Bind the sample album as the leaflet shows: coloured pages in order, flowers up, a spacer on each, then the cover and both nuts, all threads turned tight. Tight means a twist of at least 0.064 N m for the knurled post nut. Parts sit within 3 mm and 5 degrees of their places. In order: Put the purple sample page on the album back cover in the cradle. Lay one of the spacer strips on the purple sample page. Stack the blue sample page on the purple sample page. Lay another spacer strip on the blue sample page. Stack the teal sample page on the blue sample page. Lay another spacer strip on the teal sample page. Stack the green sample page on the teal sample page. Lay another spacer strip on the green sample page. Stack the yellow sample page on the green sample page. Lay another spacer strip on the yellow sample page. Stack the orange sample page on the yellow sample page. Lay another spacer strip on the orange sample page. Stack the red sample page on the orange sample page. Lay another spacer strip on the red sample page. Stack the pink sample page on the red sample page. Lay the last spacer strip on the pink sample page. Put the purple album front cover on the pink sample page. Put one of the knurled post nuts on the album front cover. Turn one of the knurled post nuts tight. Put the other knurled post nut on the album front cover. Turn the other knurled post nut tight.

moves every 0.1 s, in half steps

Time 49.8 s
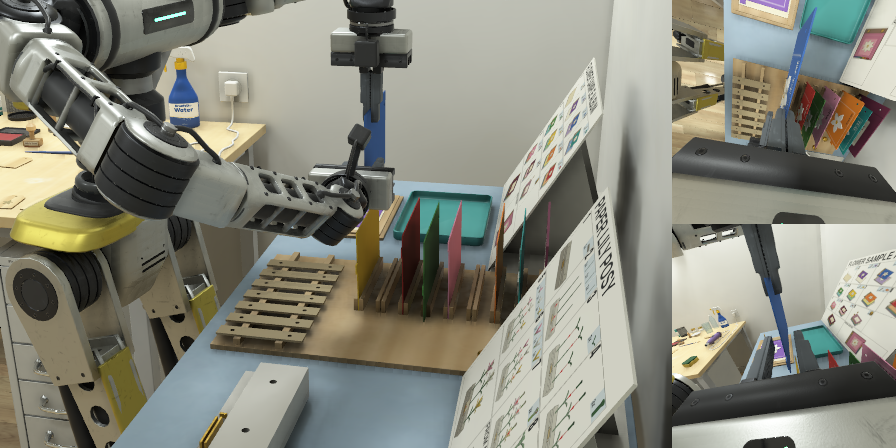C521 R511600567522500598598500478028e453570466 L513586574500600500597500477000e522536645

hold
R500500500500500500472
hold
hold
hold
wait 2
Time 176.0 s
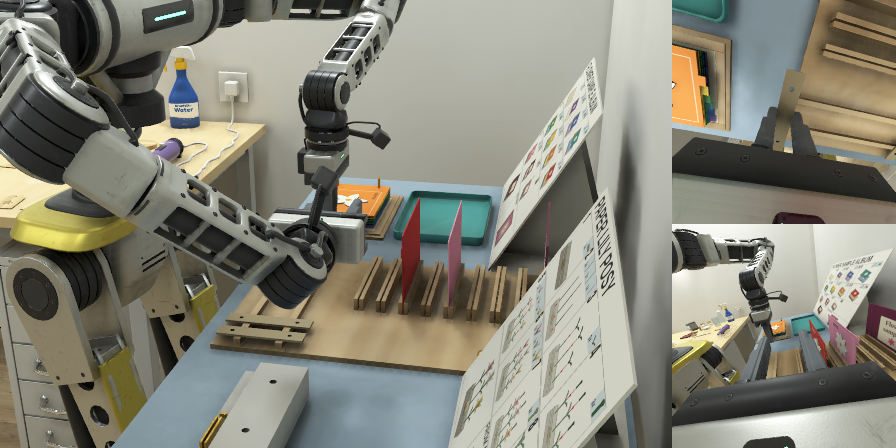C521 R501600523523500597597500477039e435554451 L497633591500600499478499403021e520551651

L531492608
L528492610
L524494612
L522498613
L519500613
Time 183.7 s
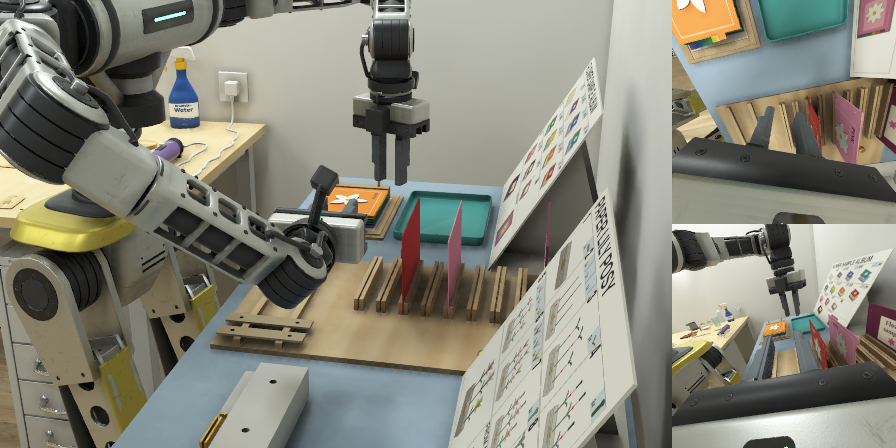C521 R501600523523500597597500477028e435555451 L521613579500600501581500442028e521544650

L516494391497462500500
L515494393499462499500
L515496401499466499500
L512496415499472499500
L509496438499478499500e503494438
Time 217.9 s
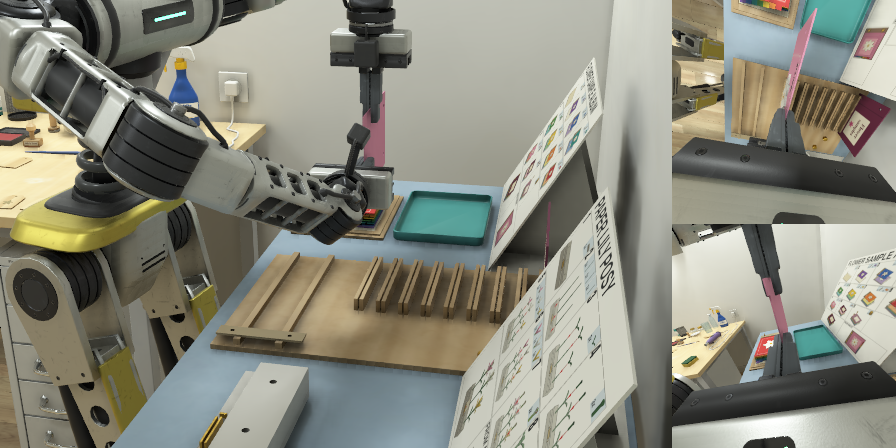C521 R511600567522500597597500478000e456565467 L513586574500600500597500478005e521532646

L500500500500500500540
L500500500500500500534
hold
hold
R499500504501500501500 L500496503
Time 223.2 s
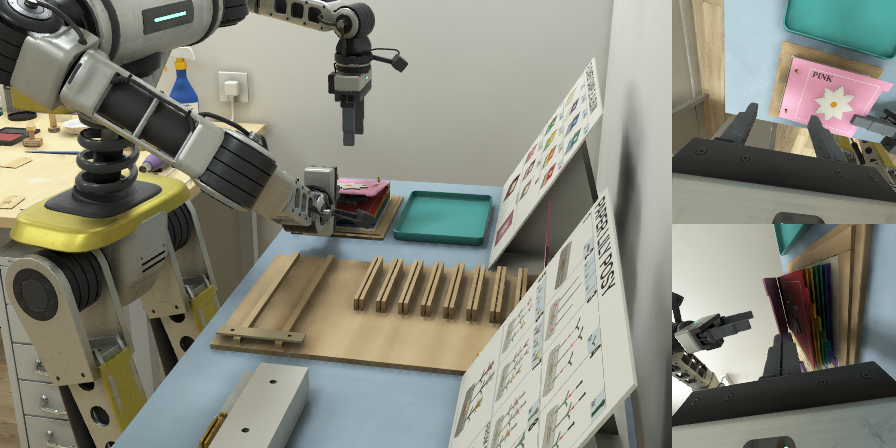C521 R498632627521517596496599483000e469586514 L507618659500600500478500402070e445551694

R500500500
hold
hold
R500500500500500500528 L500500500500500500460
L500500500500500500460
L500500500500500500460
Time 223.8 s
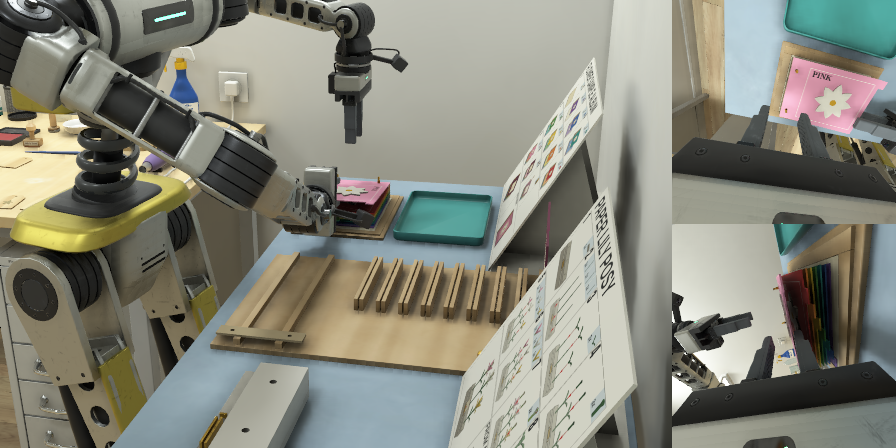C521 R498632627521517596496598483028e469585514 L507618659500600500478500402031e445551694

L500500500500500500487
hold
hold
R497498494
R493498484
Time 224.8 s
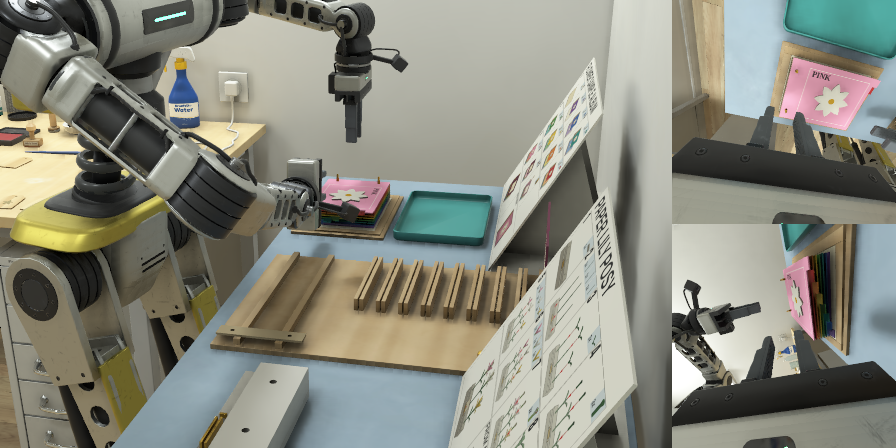C521 R491623616521518596498598482028e464588498 L507618659499600500478500402028e445551694

R483426460497498475500
R489440455496498465500
R495452455496496462500
R496460456496496462500
R497464455496496462500
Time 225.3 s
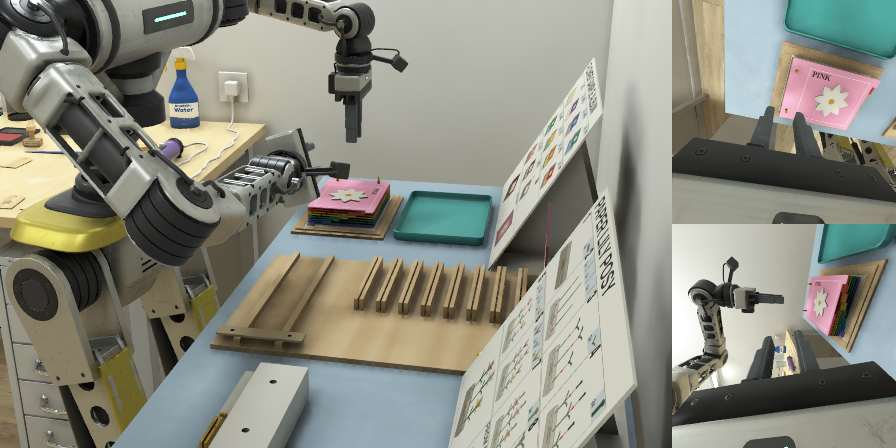C521 R489609603524515596529593478028e455590484 L507618659499600500478500402028e445551694

R497464452496496462500
R497464452496496462500
R499468450496496462500
R502470445496496462500
R505474436496496462500e495436452
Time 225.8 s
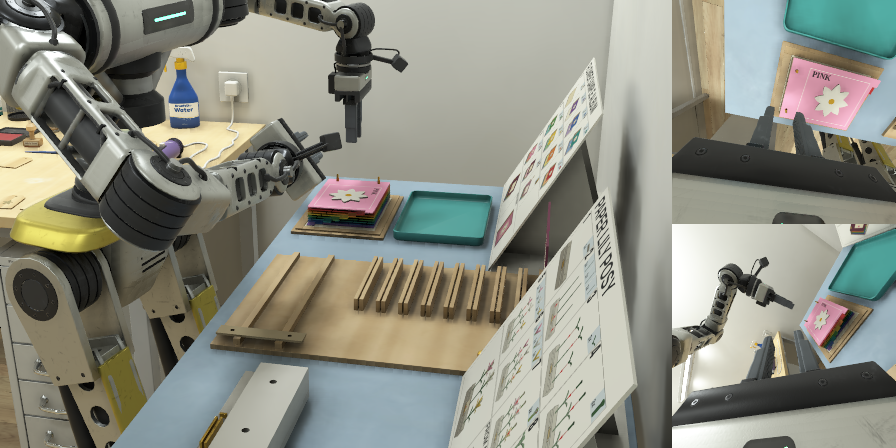C521 R489600589526510596561575476028e452580471 L507618659499600500478500402028e445551694

R506480429496496462500
R512488418496496462500
R517494407496496462500
R520500398496496462500
R520504393495496463500e469448466
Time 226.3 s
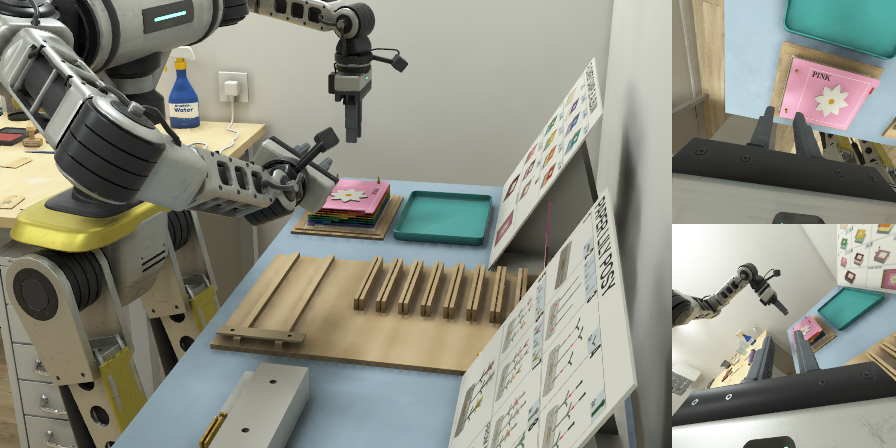C521 R493598565525505597584548475028e447562458 L507618659500600500478500402028e445551694

R523506390495496463500e468456470
R523506390496496462500e468470476
R523508390496496462500e469482480 L500502494
R523508390495496463500e469490483 L500504486
R522506400495498466500e477496489 L502506467
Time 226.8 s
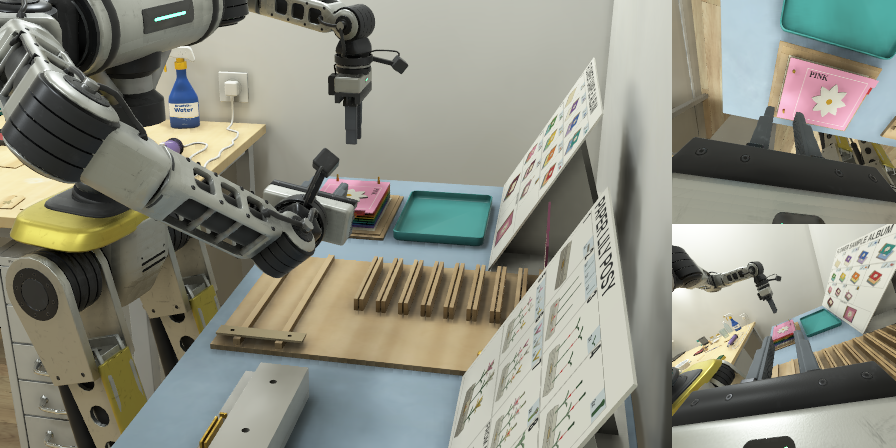C521 R498599535523502597596515477028e438555452 L507618657499600500478500402028e446551694

R519506414496498470500 L503510449
R514506435497498477500 L505516428
R510504459499498487500 L503522410
R506502477499500493500 L500524398499500499500e605498486
R503500492500500497500 L498524393e617496477
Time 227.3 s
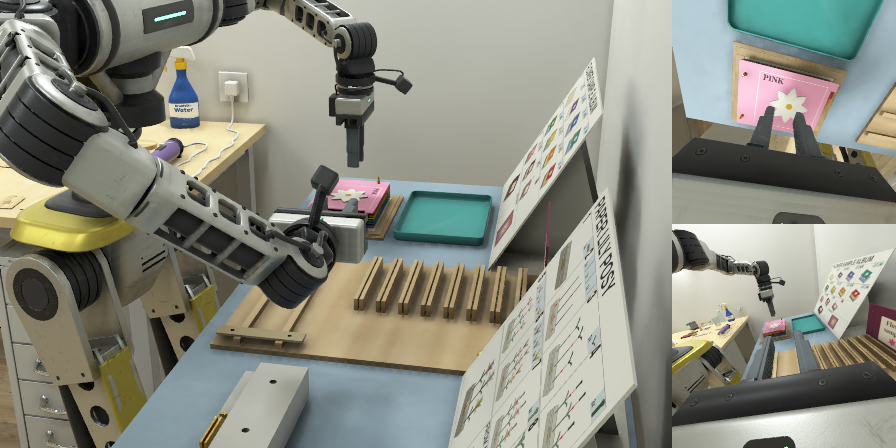C521 R501600523522500597597500478028e435555451 L507624635500600500478500402028e465550693

L492522392
L485520394
L475520395
L469518395e625500413
L464518395e615512400
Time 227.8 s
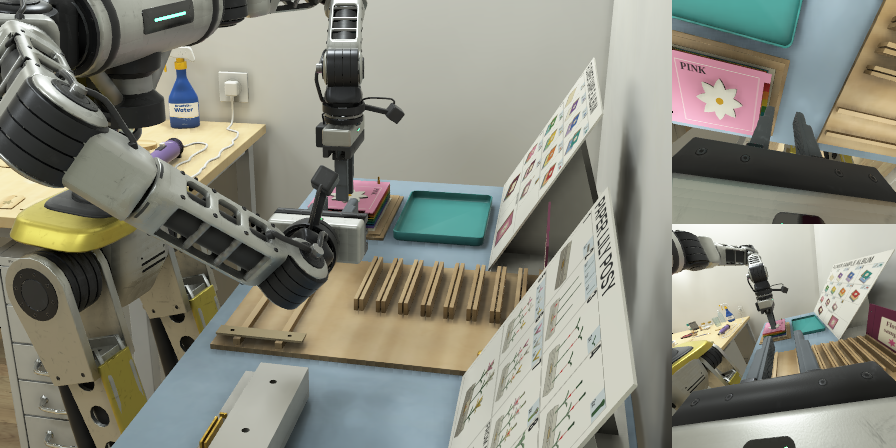C521 R501600523522500597597500478028e435555451 L502629607500600500478500403028e501547677

L462516397
L462514397
L465514397
L468512394
L468508394
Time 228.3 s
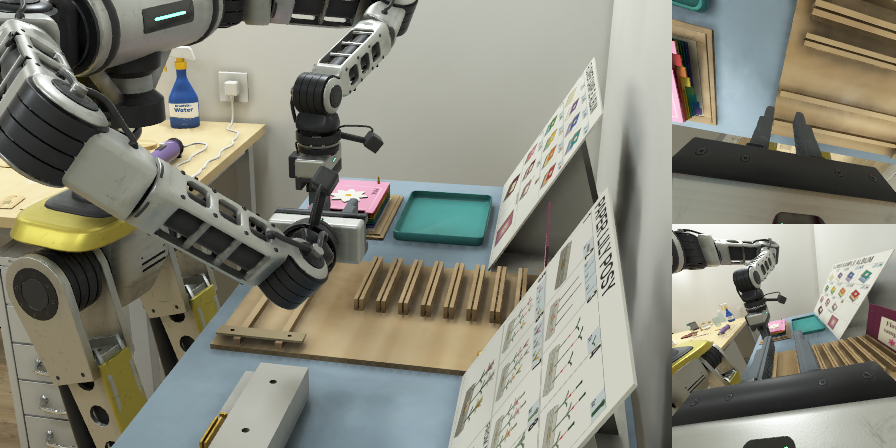C521 R501600523522500597597500478028e435555451 L492633579500600500478500402028e522554643

L468506394e525522369
L471506394
L471506394
L471506394
L472506395
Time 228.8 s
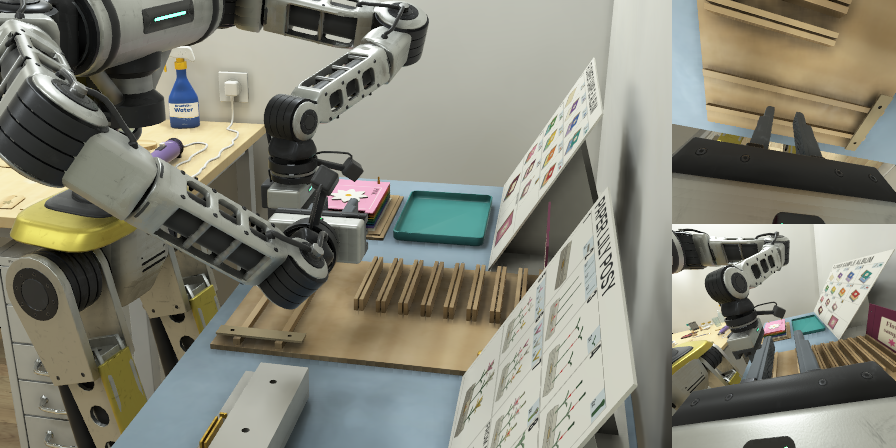C521 R501600523522500597597500478028e435555451 L484635551500600500478500402028e525561610

L471506394
L471506397
L471506397
L474506405
L478504418
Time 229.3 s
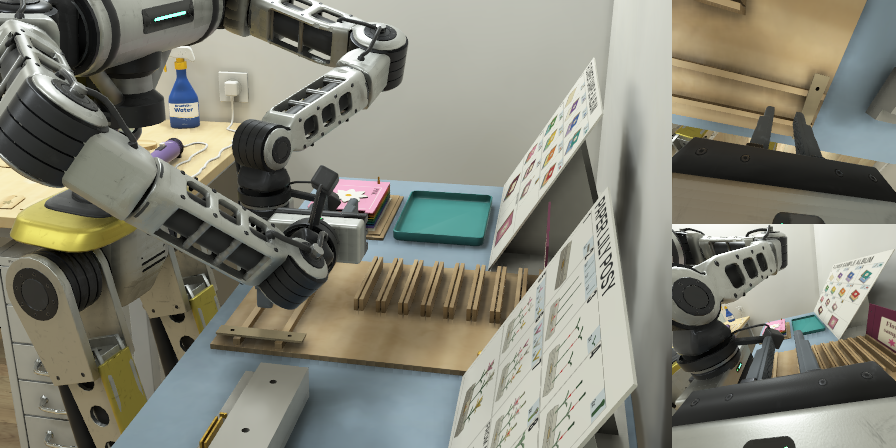C521 R501600523522500597597500478028e435555451 L476636524500600501478500402028e515565585

L483504441
L490502462
L496500479
hold
hold
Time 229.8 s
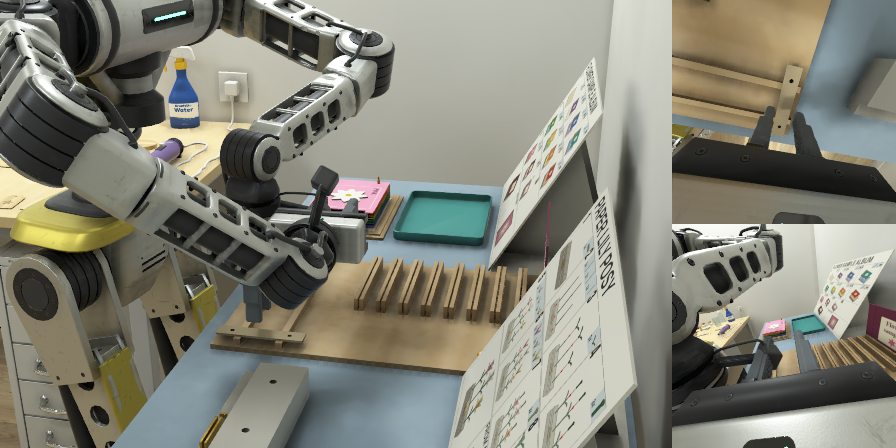C521 R501600523522500597597500478028e435555451 L474637517500600500478500402028e510566577

hold
hold
hold
L501508499
L501516499
L501528499
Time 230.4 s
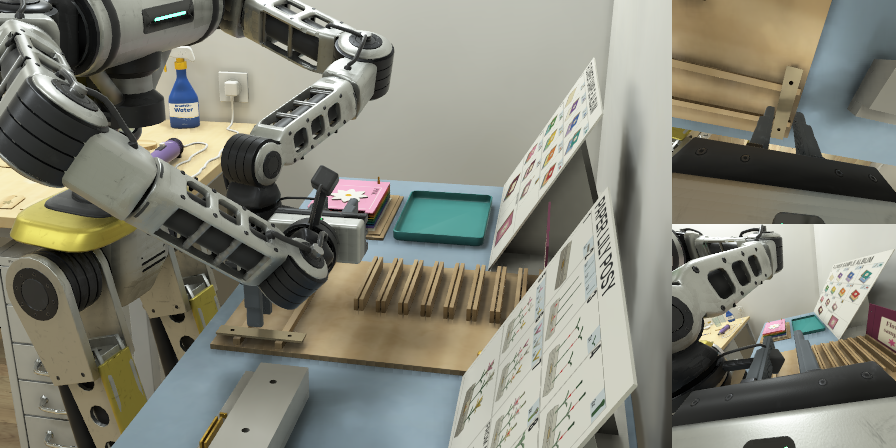C521 R501600523522500597597500478028e435555451 L474639516500600500478500403028e510566577

L503536500
L501532501
L500520500
L500510500
hold
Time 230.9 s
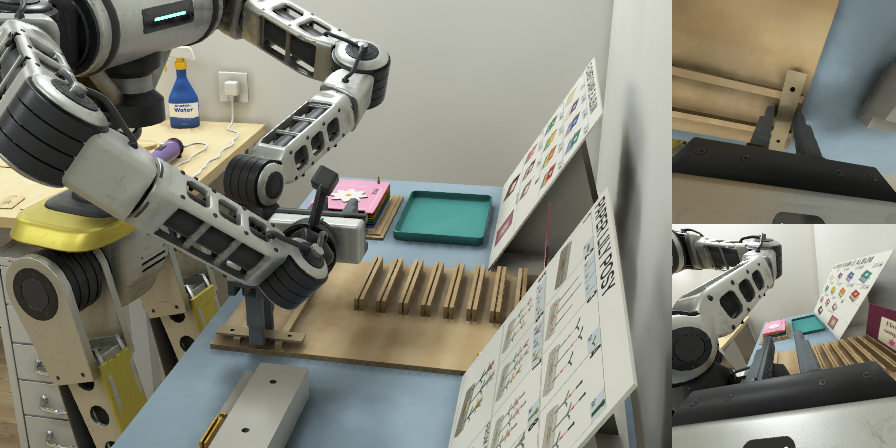C521 R501600523522500597597500478028e435555451 L474645516500600500478500402028e508570577

hold
hold
L500500500500500500472
hold
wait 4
L501494501
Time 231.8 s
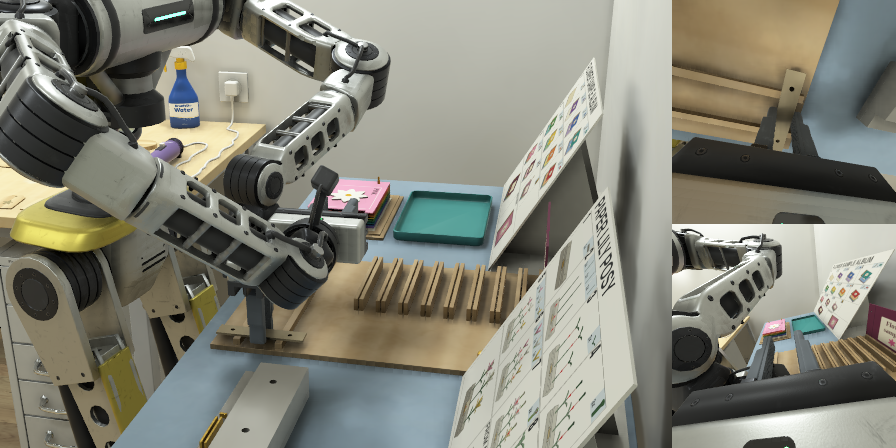C521 R501600523522500597597500478028e435555451 L474645517500600500478500402021e508570577

L501486504
L504478518
L510472538
L518472561
L526480584
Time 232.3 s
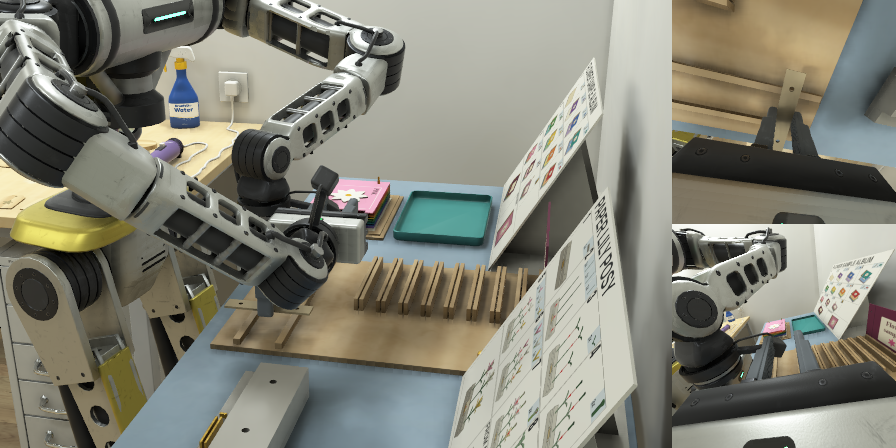C521 R501600523522500597597500478028e435555451 L477638526500600499478499402021e514566583

L531490599
L531492605
L531492605
L531492605
L532492606
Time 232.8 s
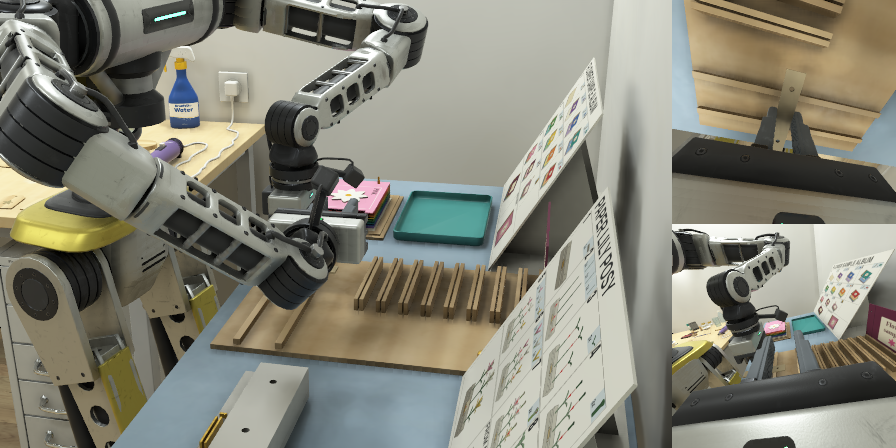C521 R501600523522500597597500478028e435555451 L486636554500600499478499402021e524561609

L532490606
L531492605
L529492606
L531490605501500499500
L531492605
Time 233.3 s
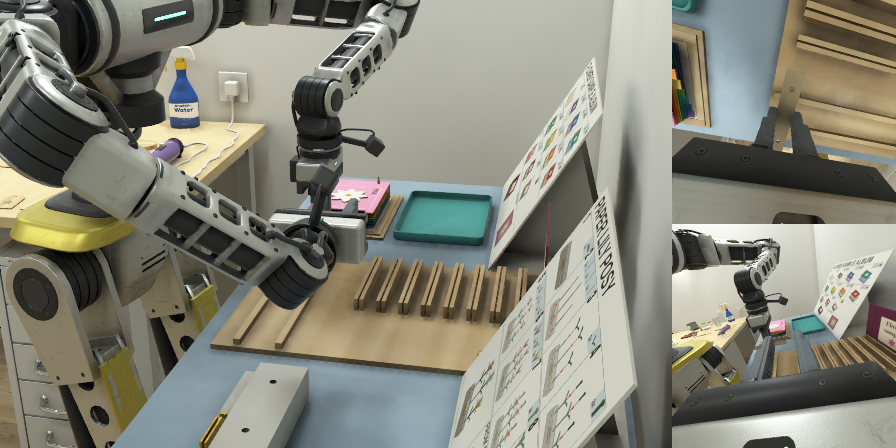C521 R501600523522500597597500478028e435555451 L494633582500600499478499403021e523555641

L532492606
L531492608e432470621
L526492606
L524494606
L522498608
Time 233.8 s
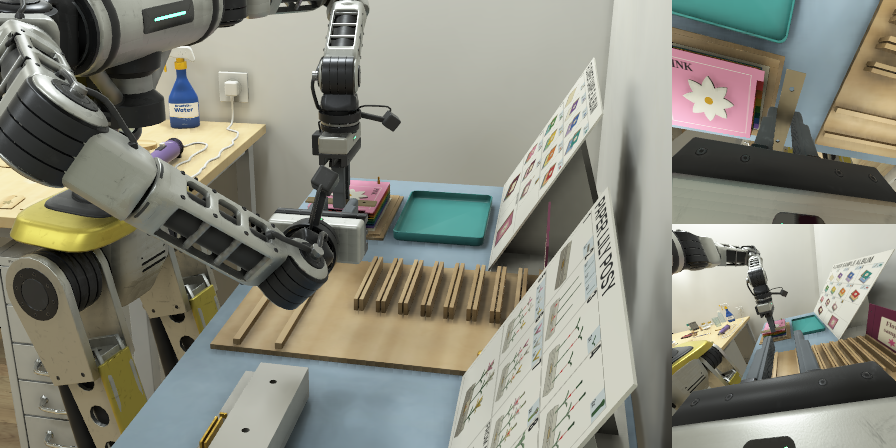C521 R501600523522500597597500478028e435555451 L502632611500600499478499403021e503548675

L519500610
L519500610
L519500610
L515500609
L515500609
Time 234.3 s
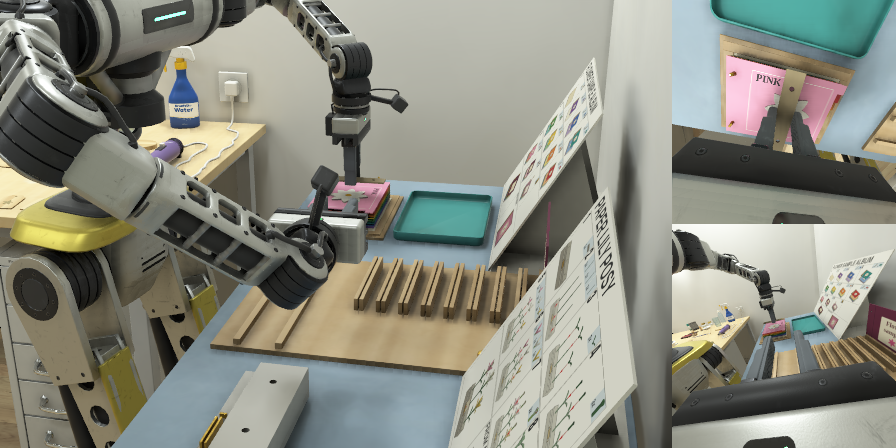C521 R501600523522500597597500478028e435555451 L507631640500600499478499402021e469548692

L514500599
L512500583
L510504558
L506512531
L503514511
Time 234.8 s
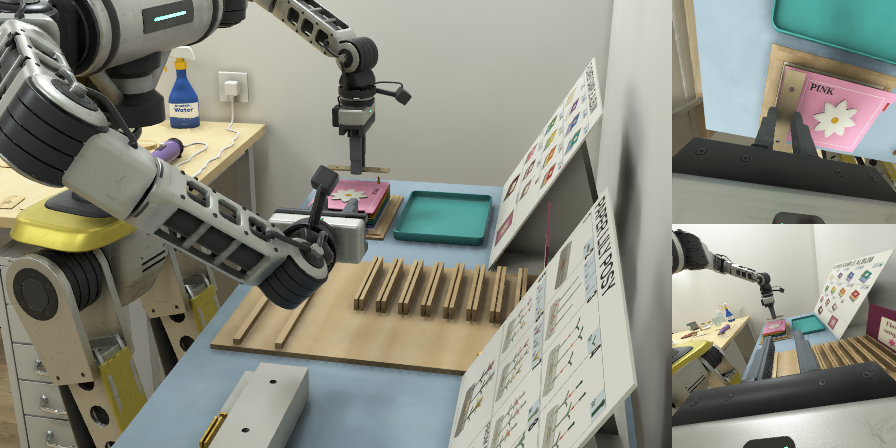C521 R501600523522500597597500478028e435555451 L509633656501600500478500402021e457545694

L500508503501500501500
L500502500
hold
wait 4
L501504499
L501508499
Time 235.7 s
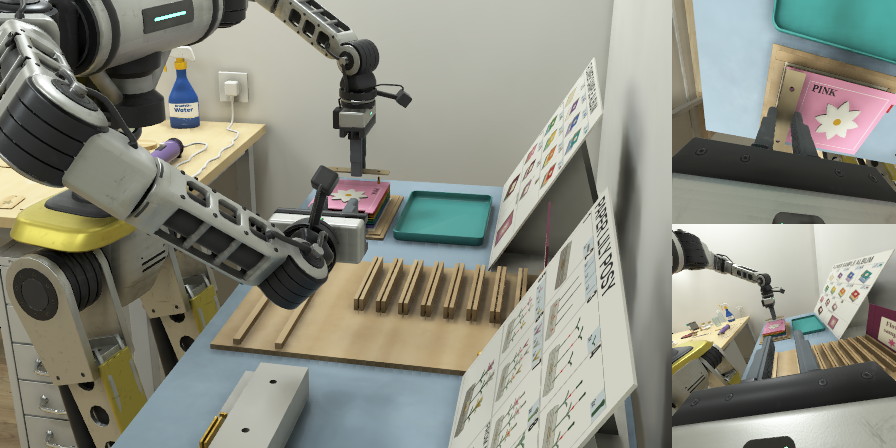C521 R501600523522500597597500478028e435555451 L509634656500600500478500402021e458545694

L500512500
L500512500
L500512500
L500510500
L500508500
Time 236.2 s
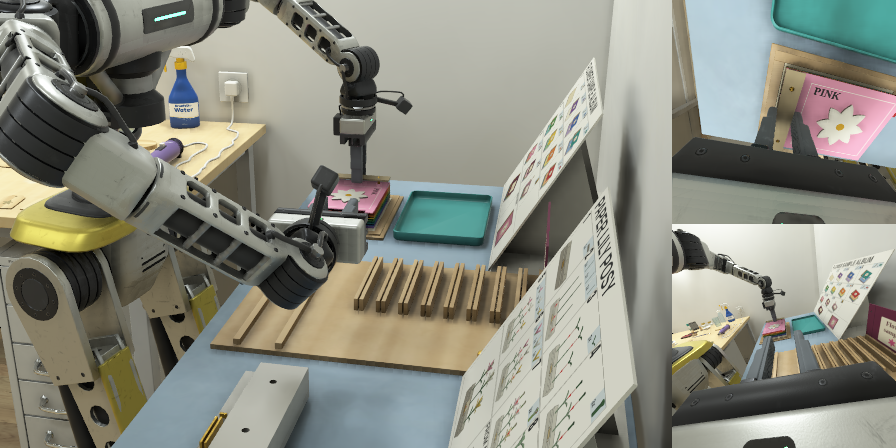C521 R501600523522500597597500478028e435555451 L509637656500600500478500402021e460545694

L500506500
L500504500
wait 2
L500500500500500500510
L500500500500500500507
hold
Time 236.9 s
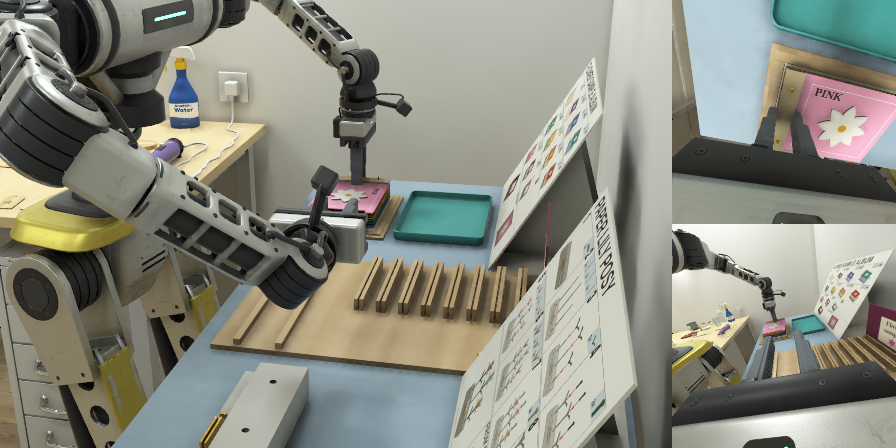C521 R501600523522500597597500478028e435555451 L509638656500600500478500402021e461546694

hold
hold
hold
L500498500
L500490500e489504500
L500478497e483504503
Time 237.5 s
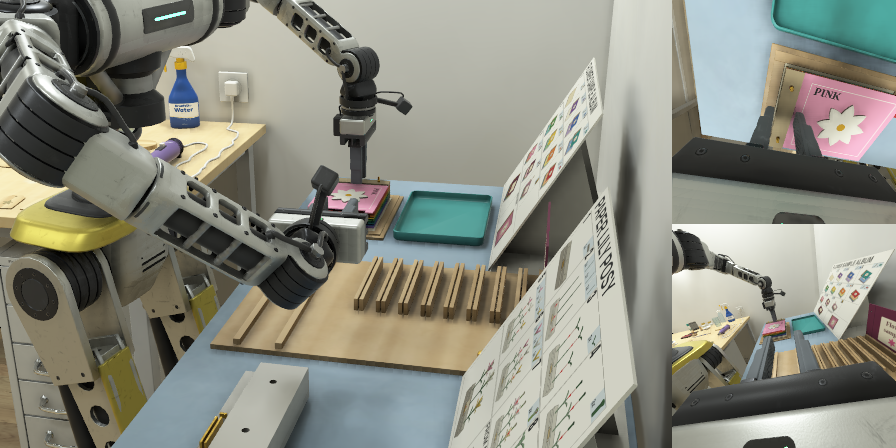C521 R501600523522500597597500478028e435555451 L509636656500600500478500402028e460546694

L500464489500494500500e484504501
L504452476499488501500
L509456455497478503500
L509466438497468506500
L510472428496462507500
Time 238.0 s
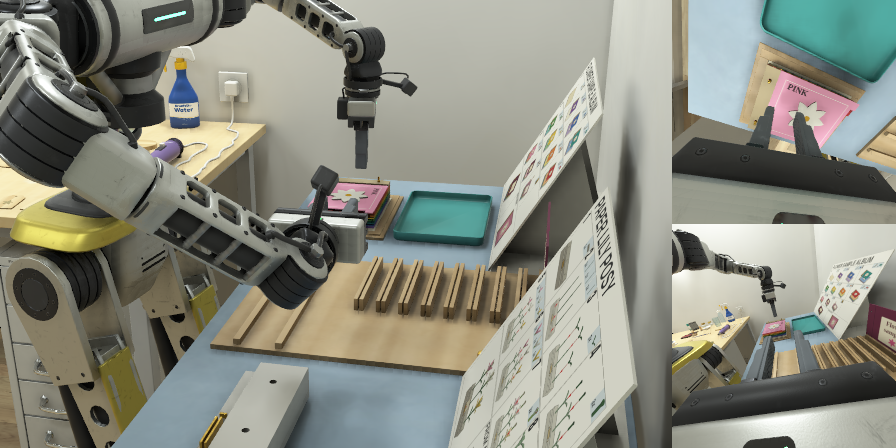C521 R501600523522500597597500478028e435555451 L511626645497600498497498400028e462547694

L512472427496462507500
L512470427496462507500
L512470424496462507500
L515472421496462504500
L516474419496462504500
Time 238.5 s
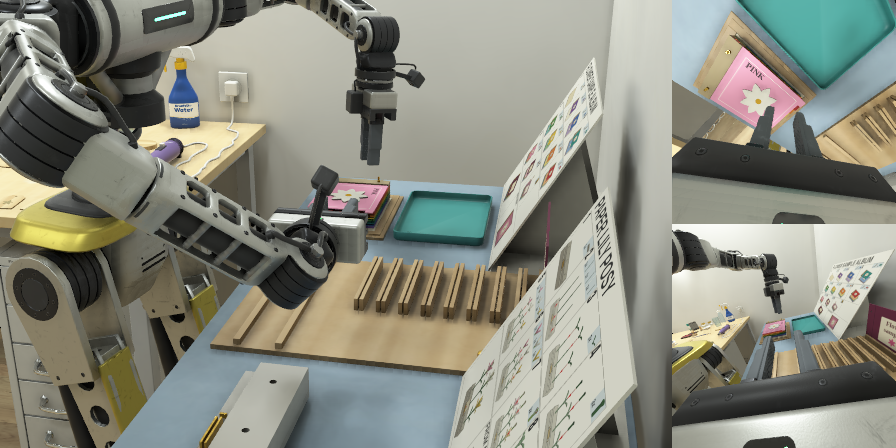C521 R501600523522500597597500478028e435555451 L514618625494600493532495405028e479547689

L519474414494460506500
L523476407496460507500
L529478401496462507500e592488442
L532482395496464504500e588484433
L533484394496464504500e581484425
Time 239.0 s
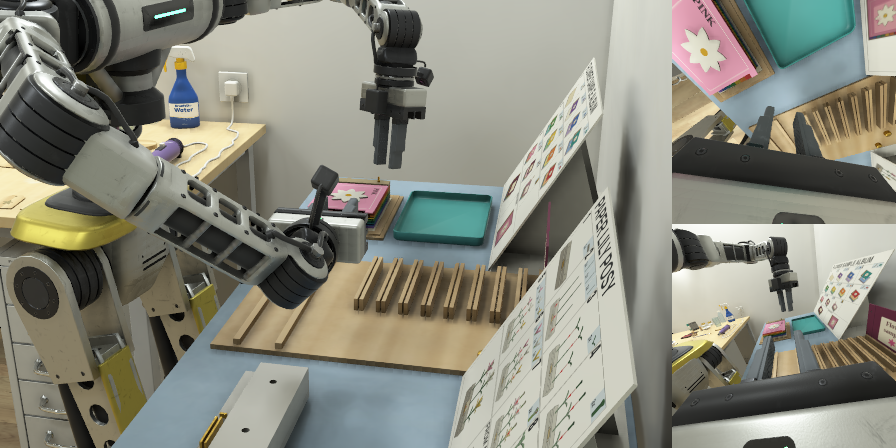C521 R501600523522500597597500478028e435555451 L521612599492599487563495422028e502545676

L536486394496466504500e575490420
L539486394496466504500e567492417
L539486394496466504500e558490414
L546490398496468504500e550494414
L557492404496470504500e541498414
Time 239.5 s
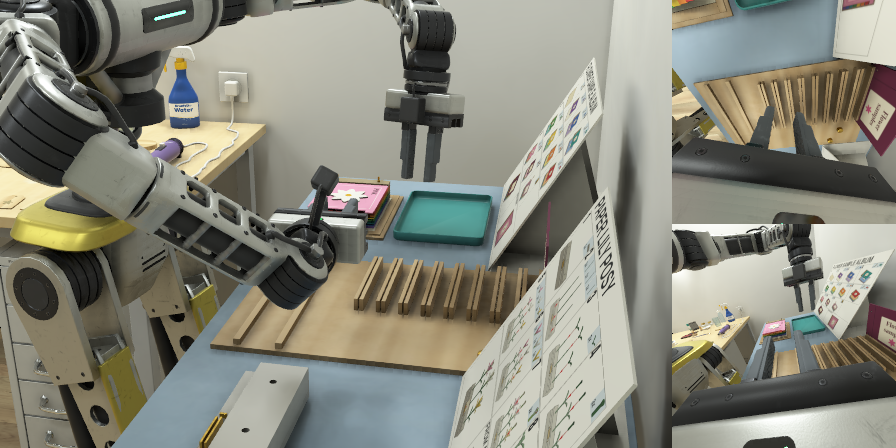C521 R501600523522500597597500478028e435555451 L532609571492598482583497445028e519542652

L570496414496472504500e533500420
L582498424494476503500e526502421
L591500433496478501500
L595502437499480501500
L595502440497480503500
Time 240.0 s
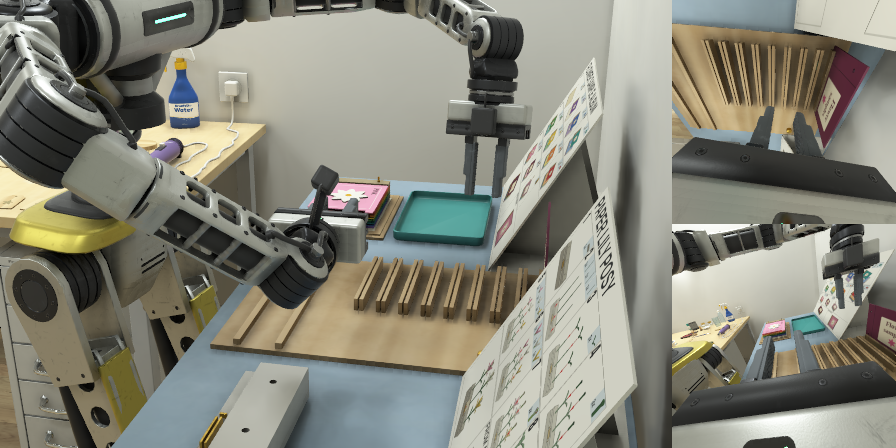C521 R501600523522500597597500478028e435555451 L554609551492597477593499464028e526543630

L592504442497480503500
L582504449497482500500
L567504459499486499500
L547502473500490500500
L530502485
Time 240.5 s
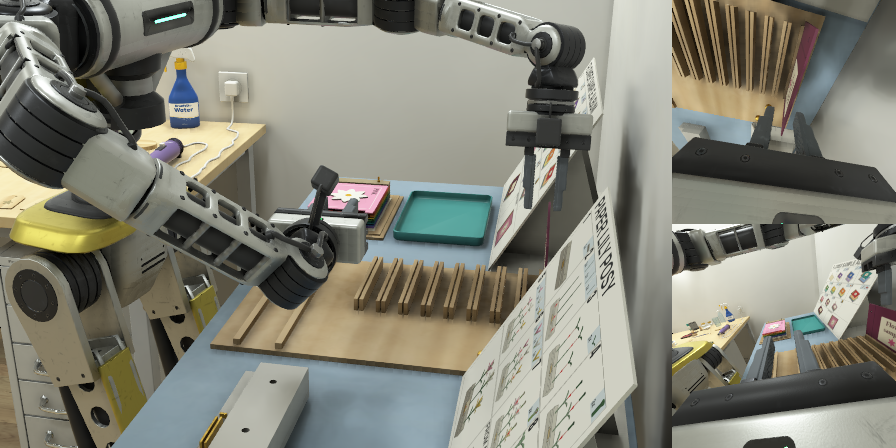C521 R501600523522500597597500478028e435556451 L571609539494597475597501477028e526548606

L516502496499498499500
hold
hold
hold
hold
L500510500
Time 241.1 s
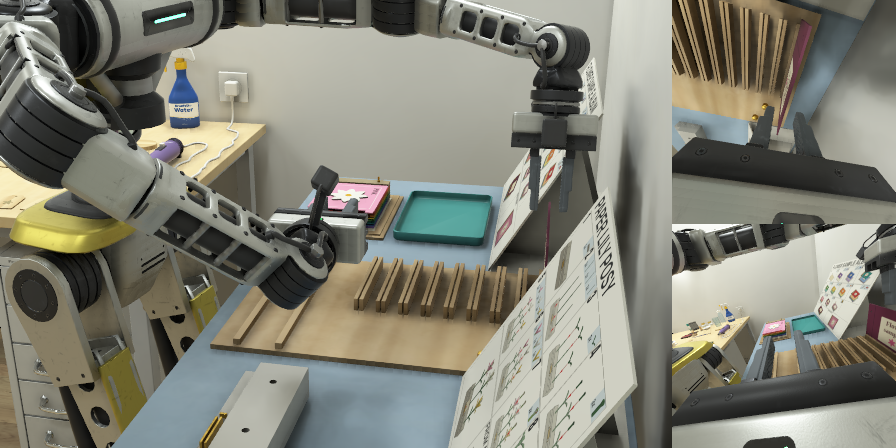C521 R501600523522500597597500478028e435556451 L573609539494597474597500478028e525549604

L500520500
L500536500
L500546500
L500542500
L503528500
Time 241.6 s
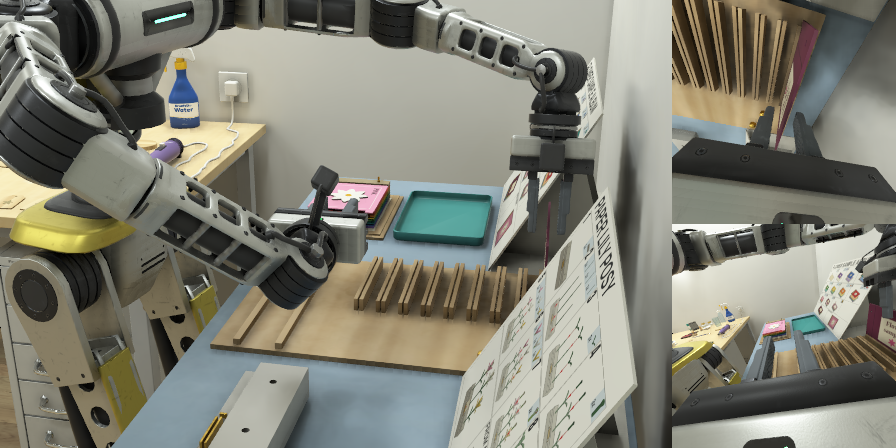C521 R501600523522500597597500478028e435556451 L573618539494597474597500478028e525553603

L500514500
hold
hold
hold
L500498500500500500472
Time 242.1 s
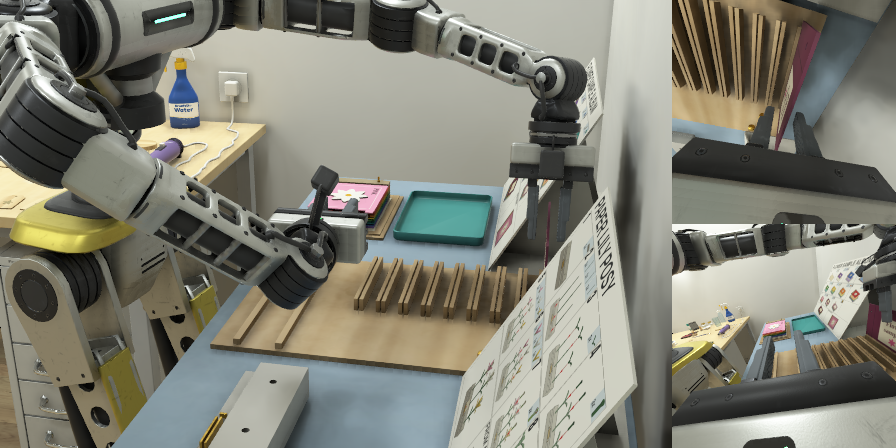C521 R501600523522500597597500478028e435556451 L573620539494597474597500478028e524554602

hold
hold
L500500500
hold
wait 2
L500490500
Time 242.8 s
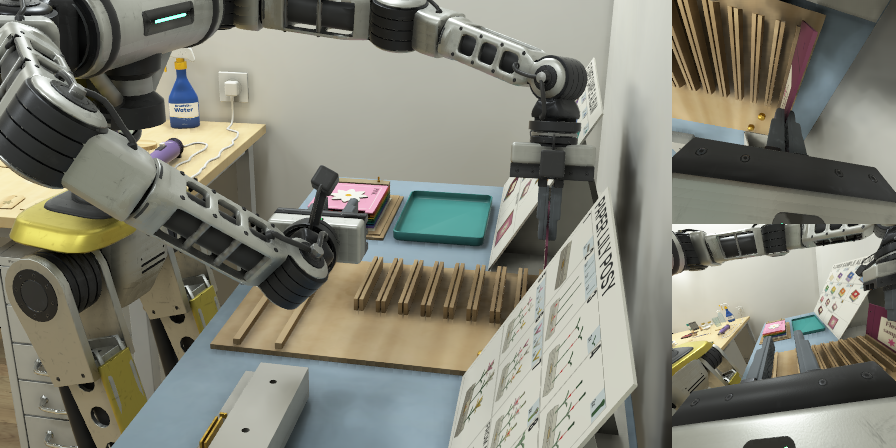C521 R501600523522500597597500478028e435556451 L573620539495597474597500478002e524554602

L500478500
L500454500
L499434501
L500412500
L499398501
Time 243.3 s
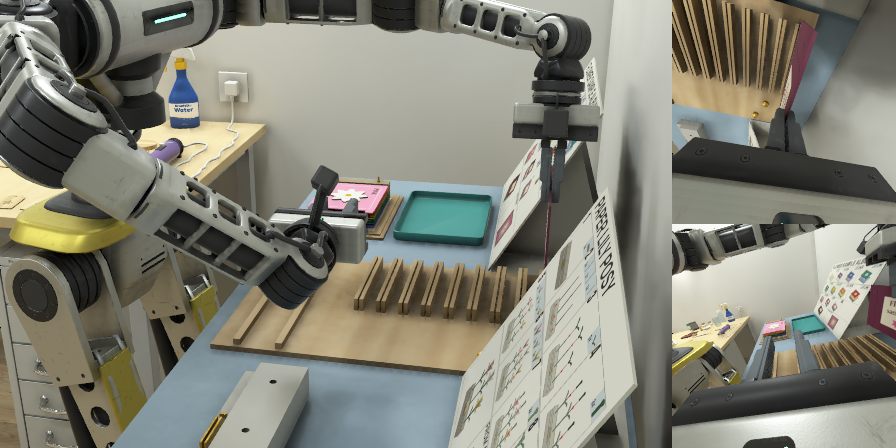C521 R501600523522500597597500478028e435556451 L573603539494597474597500478002e525547604

L496392501
L489398506
L469432520
L446472537e508470582
L430494546
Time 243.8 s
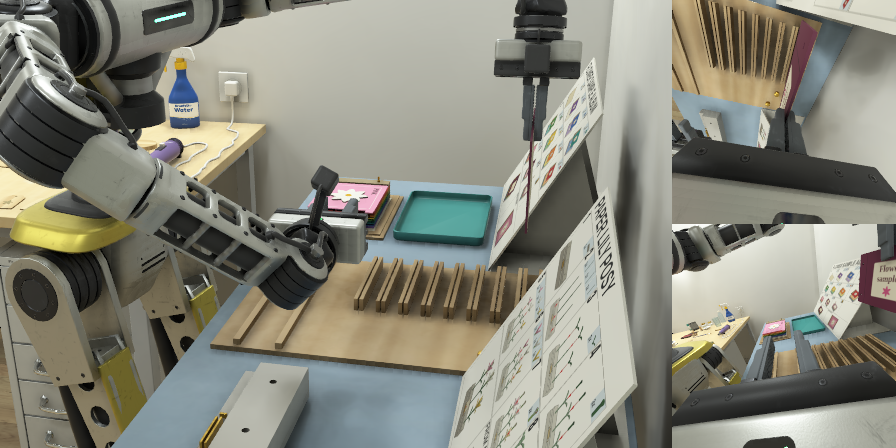C521 R501600523522500597597500478028e435555451 L564585544495597475597499478002e526536615

L418496553
L408500558
L405500560
R501500504 L405500560
R503500511 L405500560
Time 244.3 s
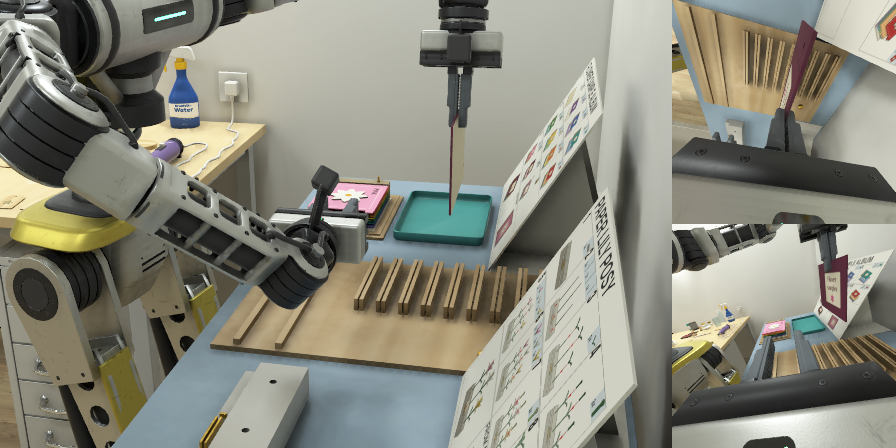C521 R501600523522500597597500478028e435555451 L540585560495597474597499478002e523533641

R507500527 L404500559e470496578
R511498548 L406500559e467496572
R514498568 L413500555
R518498586e539512523 L423502548
R521498598e545516528 L440502536
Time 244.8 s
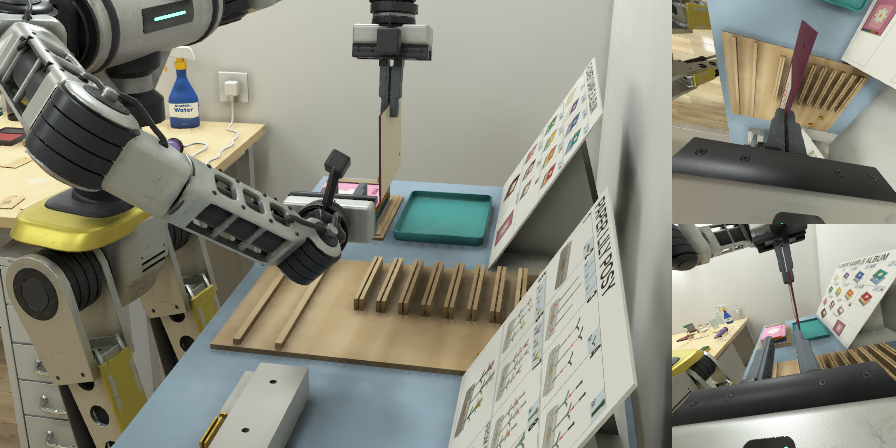C521 R505600540522500598598500478028e442558454 L518585574495597474597499478002e515533659

R524498601e548520534 L460500525
R522498596e545524537 L477500514
R519500582e541520536 L490500504
R514500562
R511500540 L500500500
